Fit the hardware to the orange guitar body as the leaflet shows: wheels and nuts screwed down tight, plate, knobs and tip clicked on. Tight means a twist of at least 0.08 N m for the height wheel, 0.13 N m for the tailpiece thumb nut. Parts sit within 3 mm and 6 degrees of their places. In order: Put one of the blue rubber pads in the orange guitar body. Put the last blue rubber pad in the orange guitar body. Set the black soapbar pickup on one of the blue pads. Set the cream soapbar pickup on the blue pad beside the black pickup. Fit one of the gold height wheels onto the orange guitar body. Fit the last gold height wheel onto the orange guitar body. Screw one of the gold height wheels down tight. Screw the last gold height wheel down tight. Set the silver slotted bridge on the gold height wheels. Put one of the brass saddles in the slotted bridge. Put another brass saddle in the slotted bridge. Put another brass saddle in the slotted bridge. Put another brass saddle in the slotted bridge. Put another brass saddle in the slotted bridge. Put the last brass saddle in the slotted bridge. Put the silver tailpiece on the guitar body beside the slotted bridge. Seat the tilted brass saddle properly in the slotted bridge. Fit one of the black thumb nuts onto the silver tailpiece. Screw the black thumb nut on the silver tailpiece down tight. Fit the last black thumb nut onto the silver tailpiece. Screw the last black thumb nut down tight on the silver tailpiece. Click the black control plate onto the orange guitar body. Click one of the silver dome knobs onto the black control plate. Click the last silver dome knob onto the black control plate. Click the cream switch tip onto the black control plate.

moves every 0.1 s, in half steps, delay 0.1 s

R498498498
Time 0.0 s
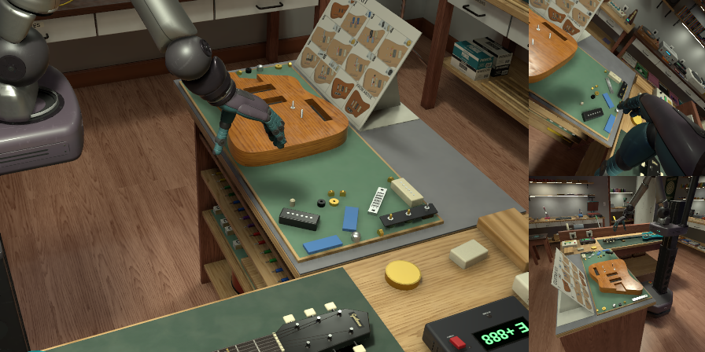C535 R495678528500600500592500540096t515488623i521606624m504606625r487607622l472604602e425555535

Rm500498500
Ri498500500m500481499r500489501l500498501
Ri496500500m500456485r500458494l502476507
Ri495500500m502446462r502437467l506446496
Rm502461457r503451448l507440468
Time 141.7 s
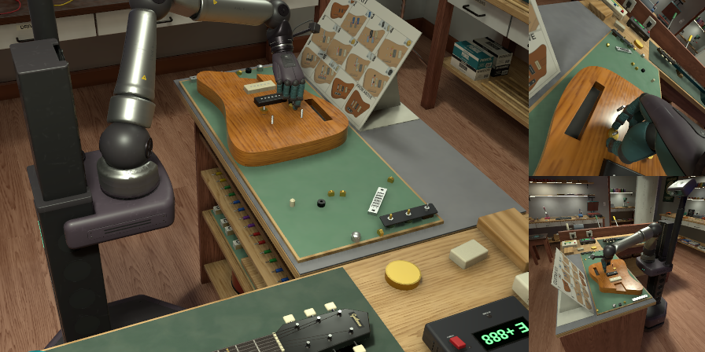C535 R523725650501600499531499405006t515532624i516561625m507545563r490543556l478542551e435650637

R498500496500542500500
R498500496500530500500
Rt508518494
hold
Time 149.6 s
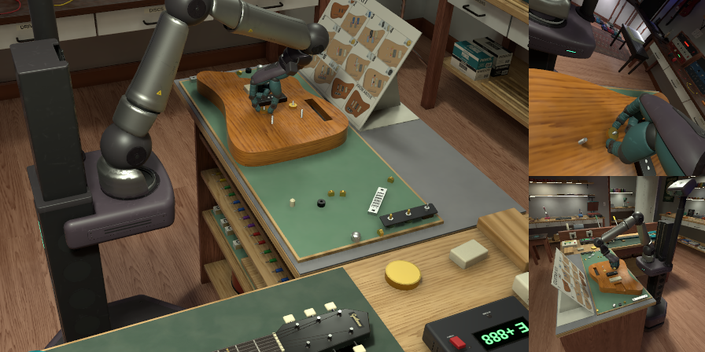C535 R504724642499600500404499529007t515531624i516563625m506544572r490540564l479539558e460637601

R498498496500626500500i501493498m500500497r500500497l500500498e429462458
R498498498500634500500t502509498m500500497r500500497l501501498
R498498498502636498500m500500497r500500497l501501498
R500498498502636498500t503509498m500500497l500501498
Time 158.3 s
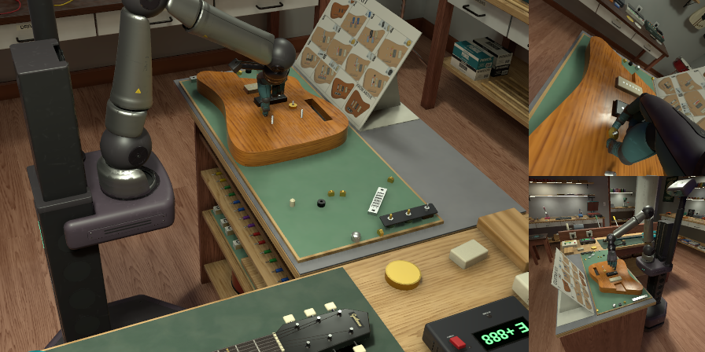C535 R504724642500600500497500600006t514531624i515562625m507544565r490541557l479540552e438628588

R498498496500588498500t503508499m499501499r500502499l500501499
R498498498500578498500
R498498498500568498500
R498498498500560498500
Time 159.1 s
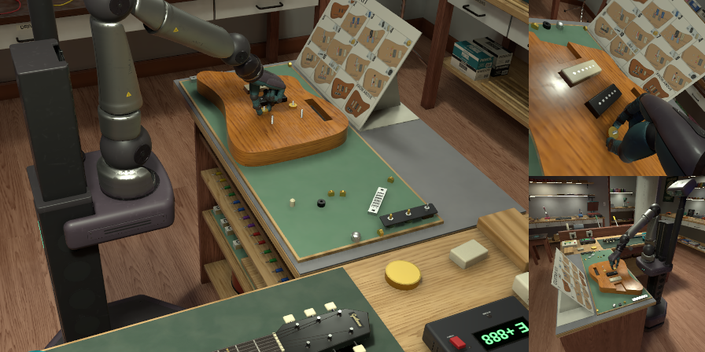C535 R503724642500600500578500563006t515532624i515563625m506545563r490543556l478542551e424626576

R500500500500558498500
R500498500500562498500
R500498500500564498500
R500498500500574498500
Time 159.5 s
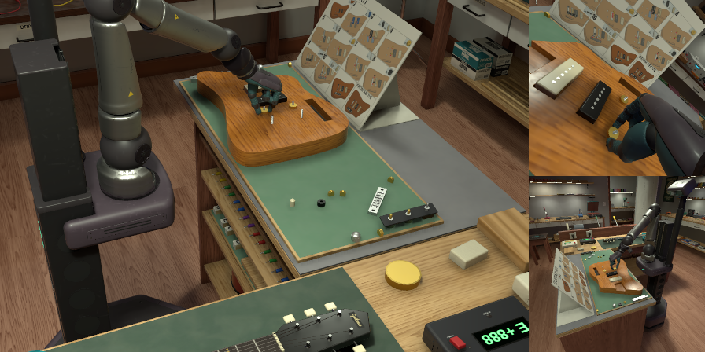C535 R503724642500600500594500535006t515533624i515563625m506545563r490543556l478542551e425626577

R500498500500594498500
R500498500498616498500e536506580
R500498500498630498500
R500498500498634498500
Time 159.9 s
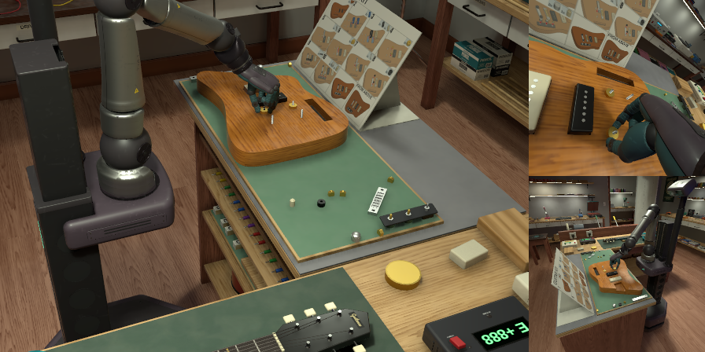C535 R503724642500600501599500485006t515532624i515563625m506545563r490543556l478542551e429626584

R500498500498636498500
R500498498498636498500
R500498500498636500500
R500498500498620500500
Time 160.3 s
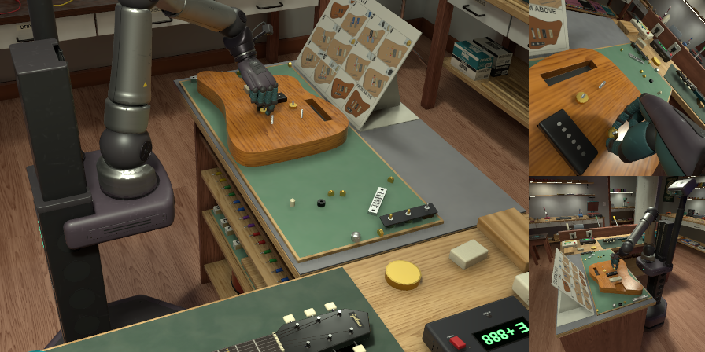C535 R503724642501600500559499419007t515532624i515562625m506544563r490543556l478542551e436630602

R500498500498578500500
R500498498498538500500
hold
hold
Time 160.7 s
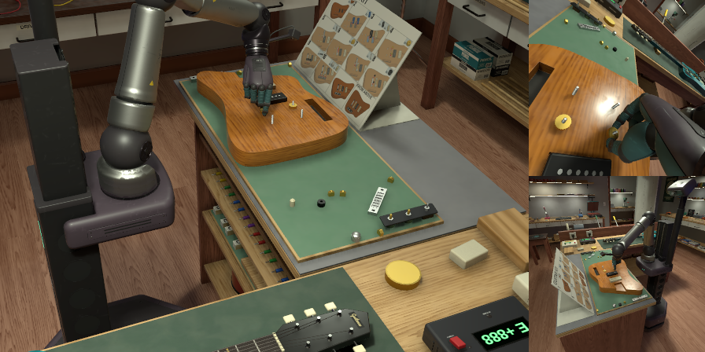C535 R503724642501600499510499400007t515532624i515563625m506544563r490543556l478542551e442635613

hold
R500496496500456502500t502505499i501496499
R500494496500412502500t500501500i500499500
R500492496500378500500t500498500i500502500
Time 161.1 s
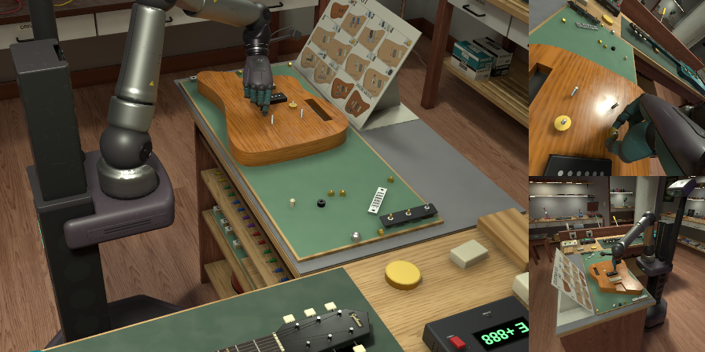C535 R503724642500600499513499401007t515532624i515563625m506545563r490543556l478542551e442635613

R500494496500368500500t500496500i500504500
R498496498500364500500
R498498498500364500500i500501500
R498500498502364500500t500498500m500499503r500499502l500499502
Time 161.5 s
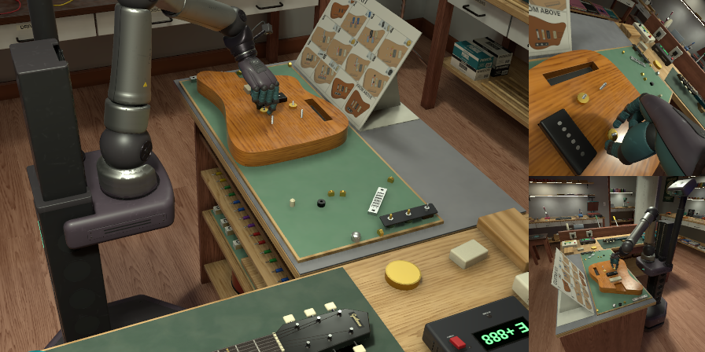C535 R504723642500600499576499435013t515528625i515566625m506545563r490543556l478542551e434629597

R498500498502368500500i499500500m500500506r500499504l500499503
R498498498502386500500t500499500m500498505r500497505l501498506
R498498498502408498500m500500506r500499506l500500504
R500498496502426500500m500500505l500500502
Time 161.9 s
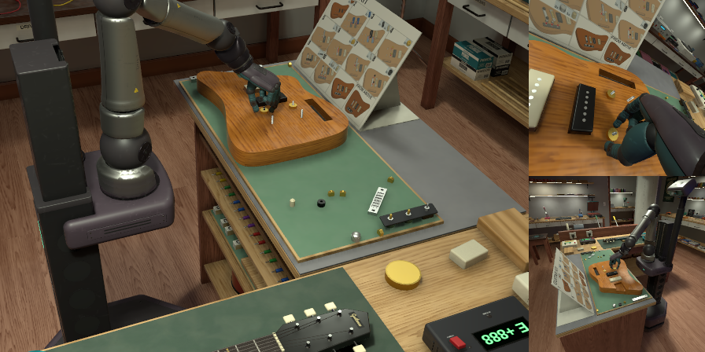C535 R503724642500600499600500506014t515526625i515567625m506543568r490541560l478540554e427626580

R500498496502434500500m500501504r500501503l500500502
R500498498502438500500r500500502
R502498498502442500500i501500500m500500502r500500502
R502498498500446500500m500500502l500500501
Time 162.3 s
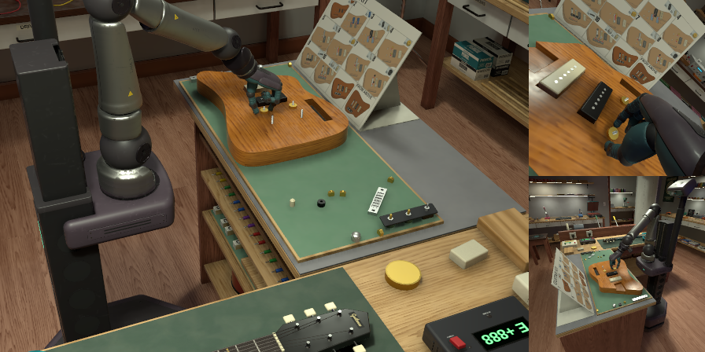C535 R503724642500600500589500546014t515526625i515567625m506543572r490541565l478540558e424626576

R502498498500448498500
R500498498500448498500
R500498498502442500500i499500500l501500501
R500498500502436500500
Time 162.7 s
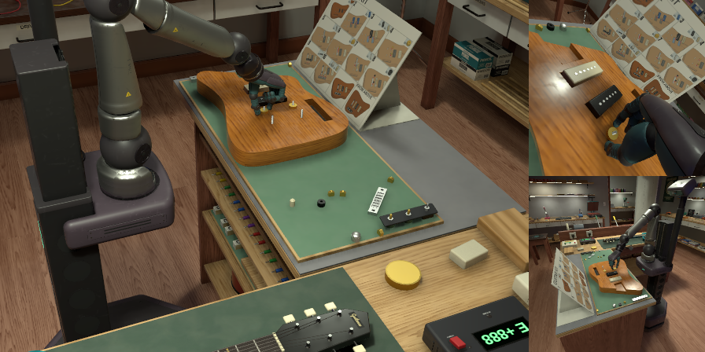C535 R503724642500600499571500571014t515526625i516567625m506543574r490541566l478540559e425626577

R500498500502430500500l501499501
R500498502502424500500
R500498500502406500500
R500498500502386500500
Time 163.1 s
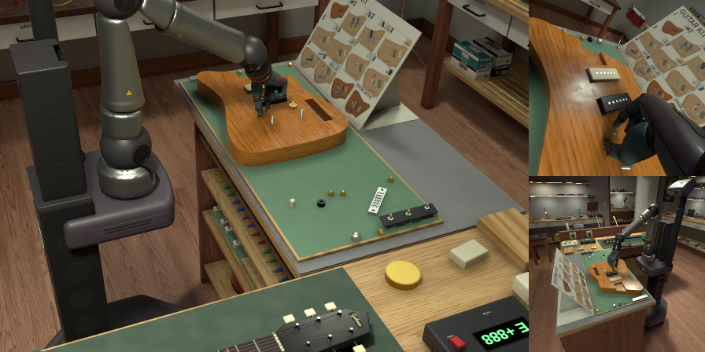C535 R503724642500600500539500592014t515526625i515567625m506543574r490541566l479539560e429626581

R500498498502370502500e594524575
R500498498500364502500
R500500498500364502500
R500502496500364502500
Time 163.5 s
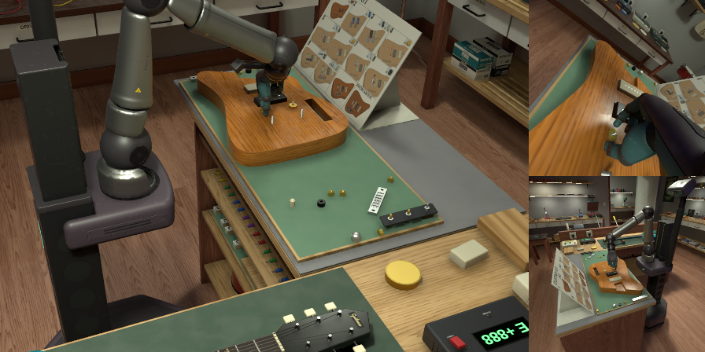C535 R503723642500600500470500595014t515526625i515567625m506543574r490541566l479539560e442629593

R498504496500364502500
R498504496498372502500
R500504498498408502500
R500502498
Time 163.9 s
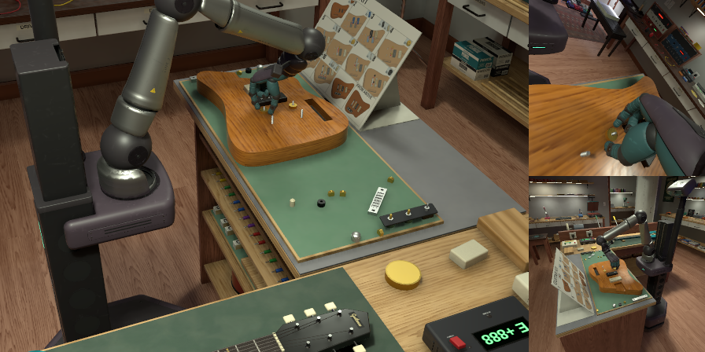C535 R503724642500600501411499546014t515526625i515567625m506543574r490541566l479539560e456636602

Re506508515
hold
hold
hold
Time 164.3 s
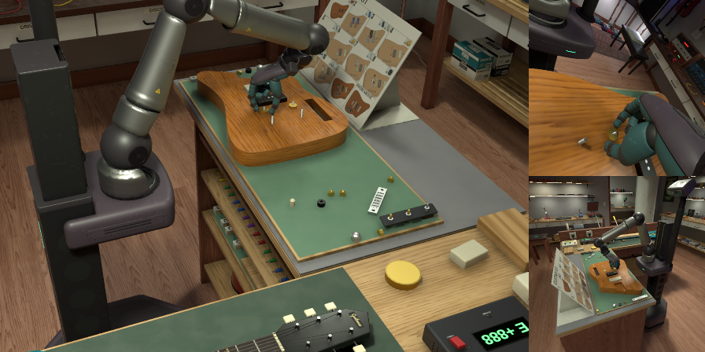C535 R503724642499600500404499527014t515526625i515567625m506543574r490541566l479539560e459638605

hold
Rt500506500i500496500
hold
Rt499506500i500495500
Rt500501499i501495500
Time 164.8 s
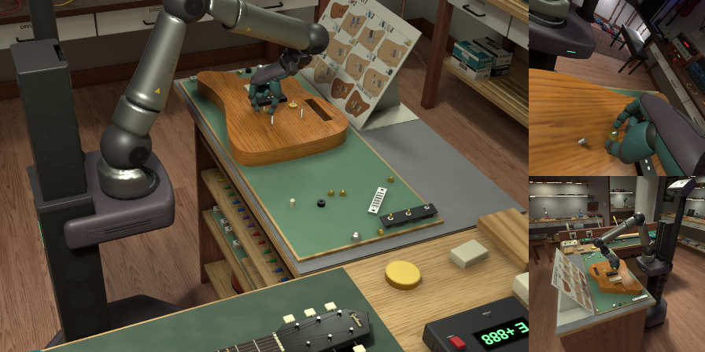C535 R504724642499600500404499527009t515530625i515565625m506543574r490541566l479539560e459638605

Rt500502499i500499500
Rt501507498i501496498m500500499r500500499l500500499
Rt501511497i501492497m500500497r500500497l500500497
hold
R498498496500522500500m500500497r500500497l501500497
R498498496500564498500t501509498m500500497r500500497l501501497
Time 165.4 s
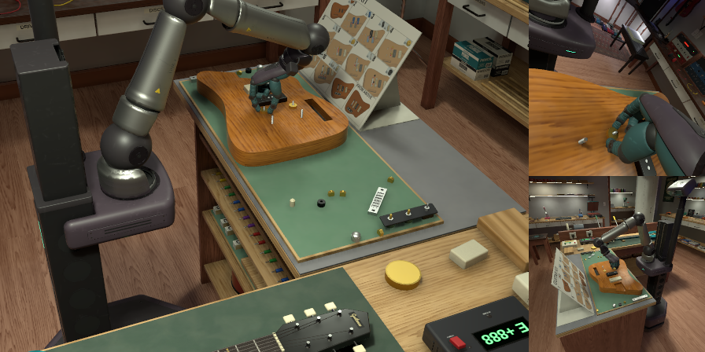C535 R504724642499600500404499527006t515531624i516562625m506543572r490540563l479539557e459638605

R498498496500604498500m500500497
R498498496502628498500m500500497r500500497l500500498
R500498498502634500500m500500497l500500498
R500498498502636500500m500500497r500501497l500500498
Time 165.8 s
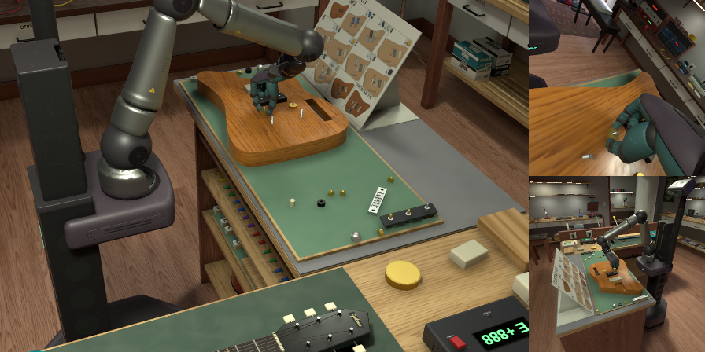C535 R504724642500600500427500568007t514531624i516562625m506544568r491540560l479540554e453634599

R500498498502636500500
R498498496500636498500m500500497r499501498l500501499
R498498496502626498500
R498498496502606498500
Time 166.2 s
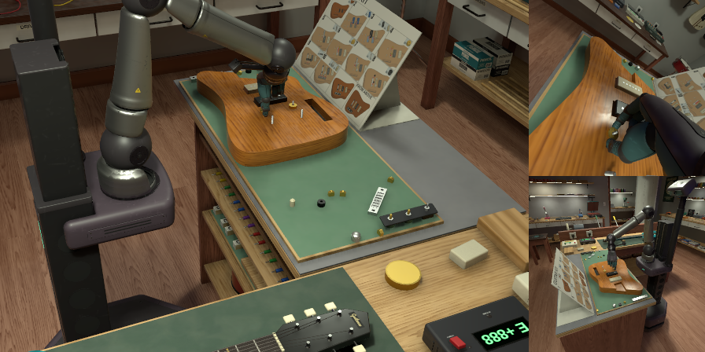C535 R504724642500600500497500600007t514531624i516562625m507544565r490541557l479540552e438628589

R498498496502588498500t503510497m500501499r500501499l500501499
R498498498500578498500
R498498498500568498500
R498498500500560498500t502507498r500501499
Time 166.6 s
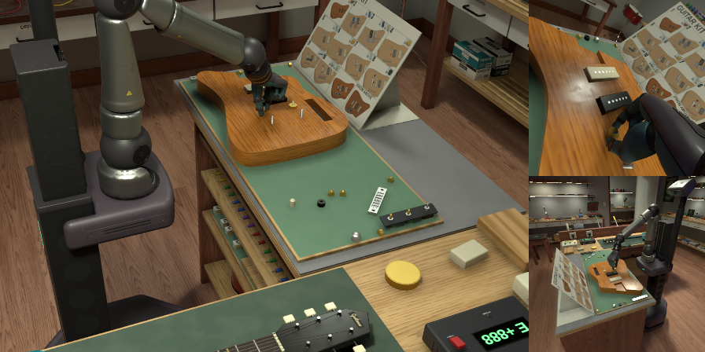C535 R503724642500600500552500586006t515533624i515564625m507544563r490542556l478541551e427626580

R498498500500554498500
R500498500500552498500
R500498500500550498500
R500498500500552500500
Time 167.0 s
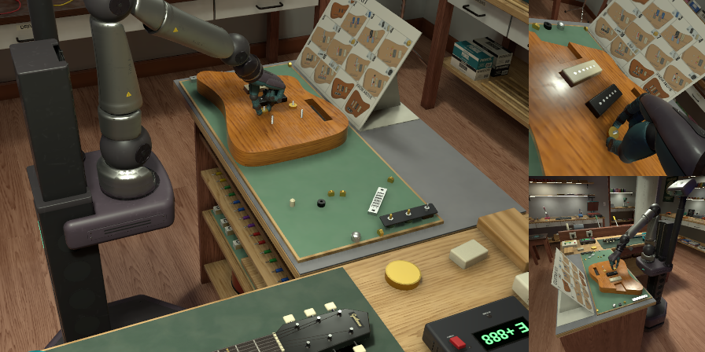C535 R503724642500600500577500564006t516533624i515564625m507545563r490543556l478541551e424626576

R500498500500556500500
R500498500500560498500
R500498498500564498500
R500498500500572496500
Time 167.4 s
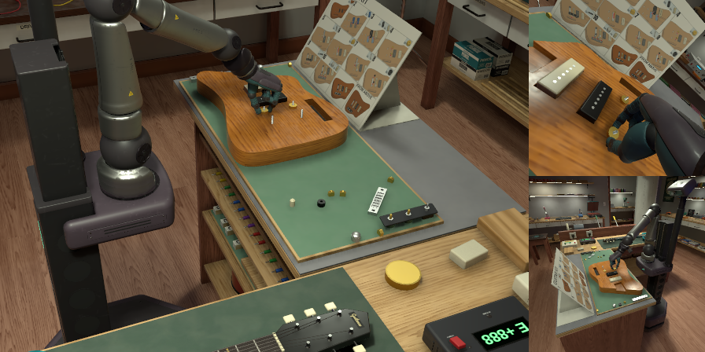C535 R503724642500600500593500536006t516533624i515564625m507545563r490543556l478541551e425626577

R502498500500594498500
R502498500498614498500
R502498500498628498500e538514600
R500498500498634498500
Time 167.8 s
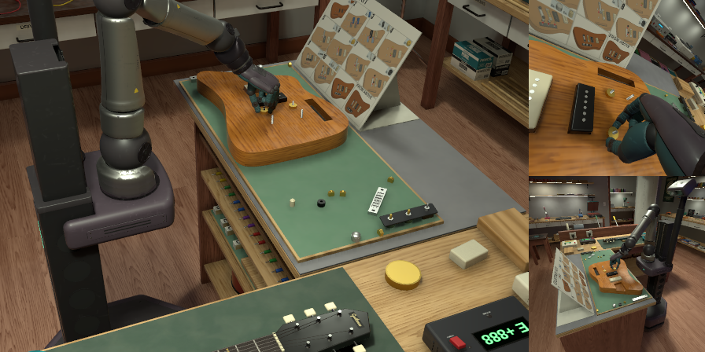C535 R503724642500600500599500487007t516532624i515563625m507545563r490543556l478541551e429626584

R500498500498636498500
R500498500498636498500t500509498
R500498498498636500500
R500498498498622500500
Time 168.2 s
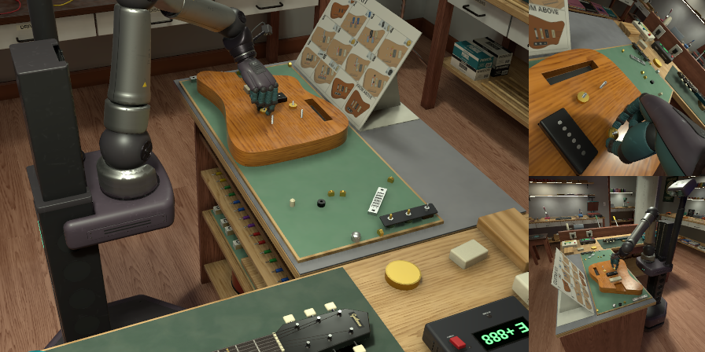C535 R503724642501600500561499420007t515531624i515562625m507545563r490543556l478541551e435630602

R500498498500584500500
hold
hold
Rt503509498
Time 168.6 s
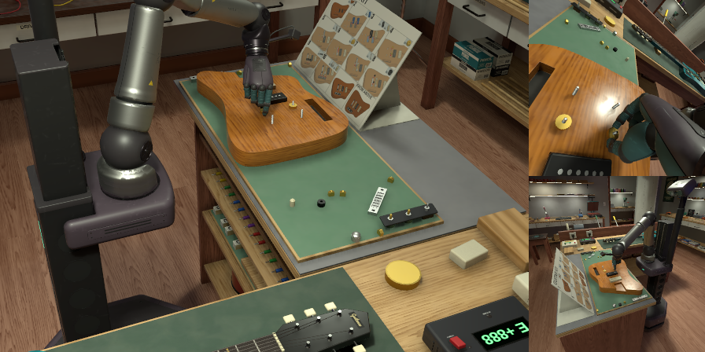C535 R503724642501600499510499400007t514532624i515563625m507545563r490543556l478541551e441636613

hold
hold
hold
hold
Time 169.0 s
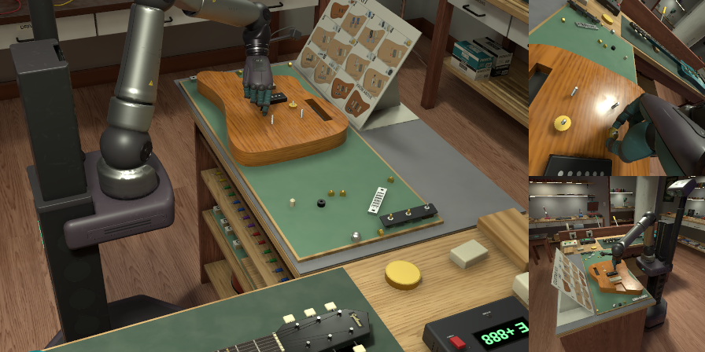C535 R503724642501600499509499400007t515532624i515563625m507545563r490543556l478541551e441636614

R500496496
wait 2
R500494496500456500500t502508498i501494499
R500492496500412500500t501504499i501497499
R500492496500378500500t500499500i500501500
R500494496500368500500t499498500i500503500
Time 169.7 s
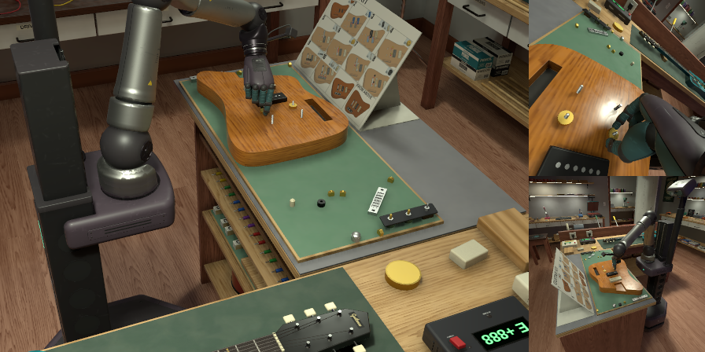C535 R504724642501600499529499404007t516531625i516562625m507545563r490543556l478541551e439634610

R500498498500366500500t499497500i500504500
R498500498500364500500i500502500
R496500498500364500500
R496500498500368500500
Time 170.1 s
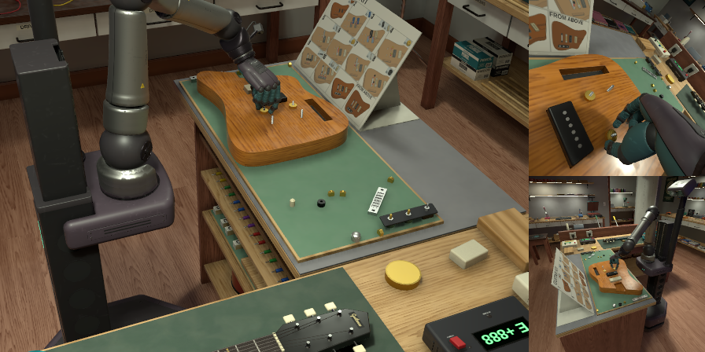C535 R504723642500600500587500451013t516527625i516566625m507545563r490543556l478541551e431628592

R498498498500386498500t500499500m500500501r500500501
R498498498502408498500i499501500m500499505r500499502l501498503
R498498498502424500500m500498507r500498506l500498505
R500500498502432500500m500499507r500499504l500499504
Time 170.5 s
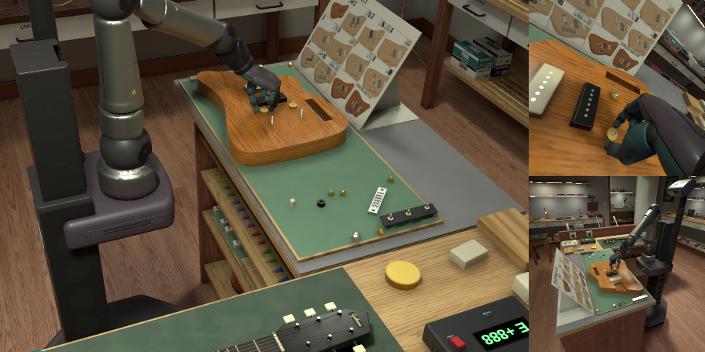C535 R503724642501600499598500519013t516527625i515566625m507544565r490542557l478541552e426626578

R500498498502438500500m500501504l500500502
R502498498502444500500m499501504r500498503l500500502
R502498496500446500500r500498504
R502498498500448500500m500500502
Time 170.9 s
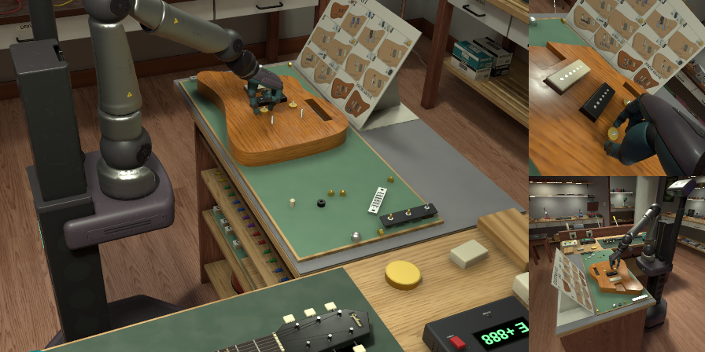C535 R503723642500600500585500553014t516527625i515567625m506543572r490541562l478540556e424626576

R500498498500448500500m500500501l501500502
R500498500502442500500r500501501
R500498500502434500500r500501501
R500498500502430500500r500501501l500500501
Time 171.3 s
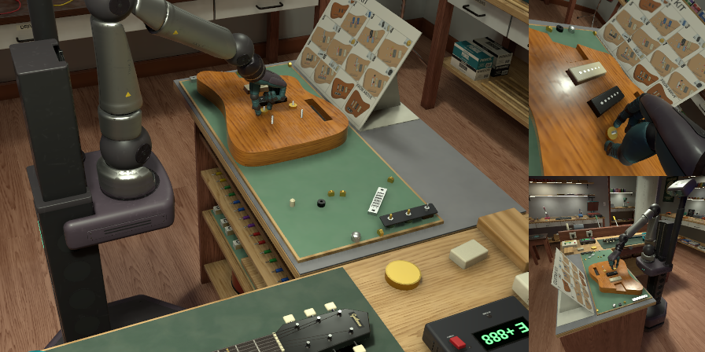C535 R503724642500600499565500576013t516526625i515567625m506543573r490539565l479539558e425626577

R500498500502424500500
R500498500502406500500
R502498500502386500500
R502498500502372500500e592522580
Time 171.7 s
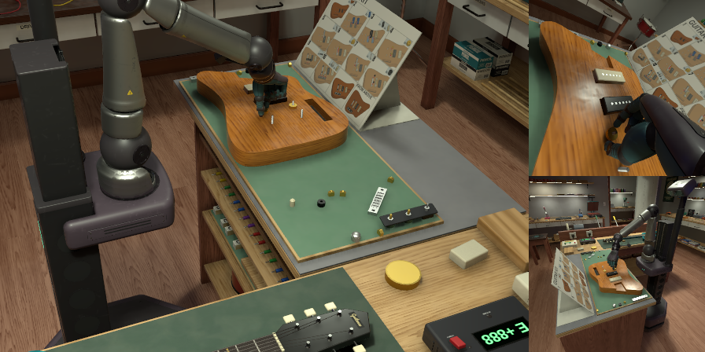C535 R503723642500600500526500597013t516526625i515567625m506543574r490540566l479539559e431626584

R500498498502366502500
R498500498500364502500
R498502496500364502500
R498504496500364502500
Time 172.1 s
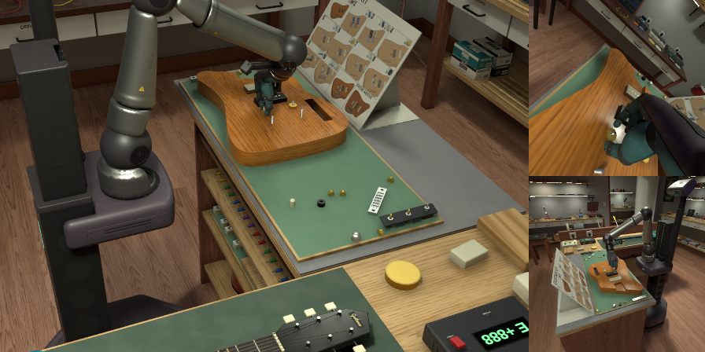C535 R504723642501600501452500588013t516526625i515567625m506543574r490540566l479539559e446631596

R500504496498372502500e565544555
R500502496498408502500
hold
R498500496498482500500
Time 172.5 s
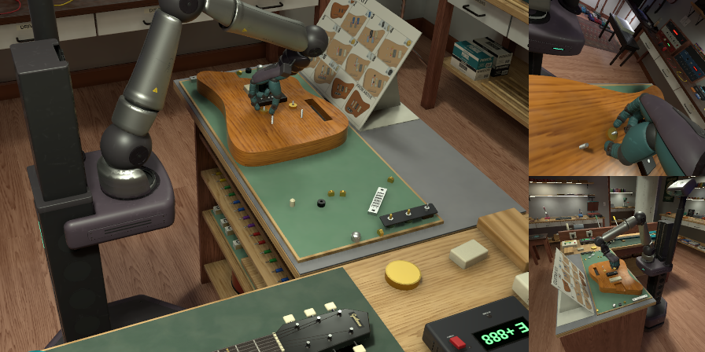C535 R504724642499600501406499533013t516526625i515567625m506543574r490540566l479539559e457637605

hold
hold
hold
R500498498
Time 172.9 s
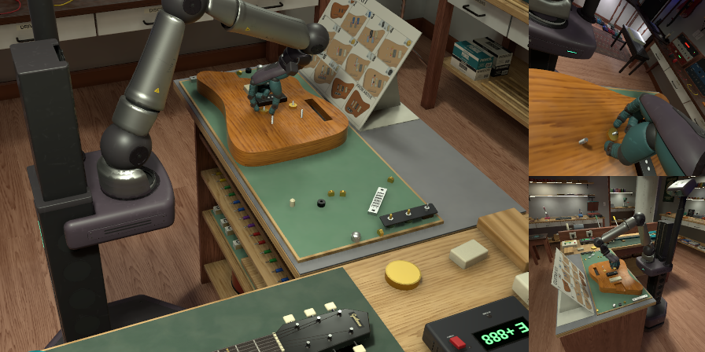C535 R503724642499600500403499526013t516526625i515567625m506543574r490540566l479539559e458638606

Rt499507499i500496500
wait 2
Rt500499500i500496500
Rt501503499i501497499
Rt501507498i501494498m500500498r500500498l500500498
